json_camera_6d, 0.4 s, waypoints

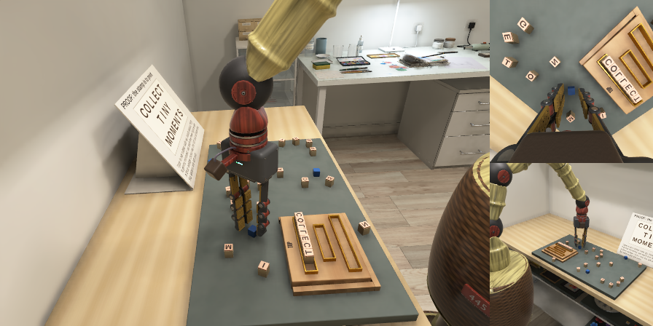R 15 117 599, 5 85 52, 78 30 -55, 32. Camera 472, -5 -85 -53
{"arm": {"position": [0.015, 0.117, 0.599], "rotation": [0.628, -0.433, 0.646, 0.777, 0.299, -0.555], "gripper": 0.032}}

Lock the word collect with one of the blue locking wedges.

{"arm": {"position": [0.015, 0.123, 0.603], "rotation": [0.628, -0.433, 0.647, 0.777, 0.300, -0.554], "gripper": 0.032}}
